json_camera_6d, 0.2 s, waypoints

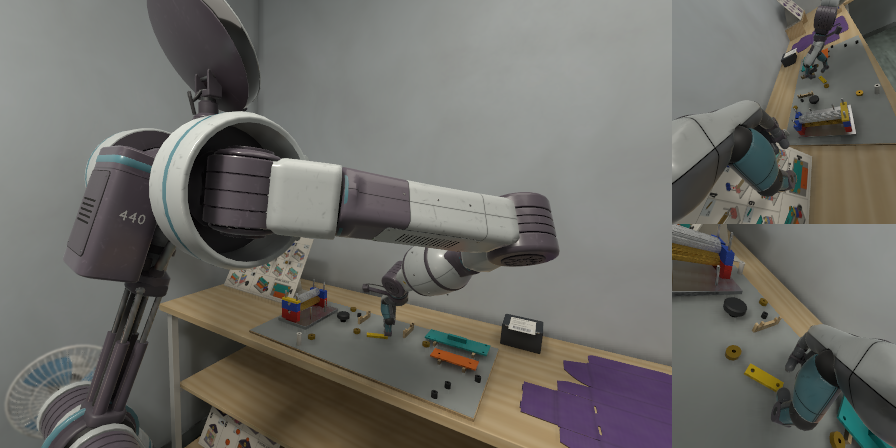R 174 365 1158, -4 99 14, 14 -13 98, 17, tips 24 32 133, 25 85 135, 9 54 93. L -273 96 1403, -4 99 15, -100 -5 3, 40, tips 22 -28 153, 30 -88 155, 6 -88 154. Camera 550, 4 -99 -14
{"right": {"position": [0.174, 0.365, 1.158], "rotation": [-0.990, -0.059, 0.129, 0.136, -0.131, 0.982], "gripper": 0.017, "thumb": [0.024, 0.032, 0.133], "index": [0.025, 0.085, 0.135], "middle": [0.009, 0.054, 0.093]}, "left": {"position": [-0.273, 0.096, 1.403], "rotation": [-0.041, 0.146, -0.988, -0.998, -0.045, 0.034], "gripper": 0.040, "thumb": [0.022, -0.028, 0.153], "index": [0.030, -0.088, 0.155], "middle": [0.006, -0.088, 0.154]}}

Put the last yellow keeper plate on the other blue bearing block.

{"right": {"position": [0.174, 0.371, 1.159], "rotation": [-0.990, -0.061, 0.130, 0.137, -0.138, 0.981], "gripper": 0.017, "thumb": [0.024, 0.031, 0.133], "index": [0.026, 0.084, 0.134], "middle": [0.009, 0.054, 0.092]}, "left": {"position": [-0.273, 0.096, 1.403], "rotation": [-0.041, 0.146, -0.988, -0.998, -0.045, 0.034], "gripper": 0.040, "thumb": [0.022, -0.028, 0.153], "index": [0.030, -0.088, 0.155], "middle": [0.006, -0.088, 0.154]}}
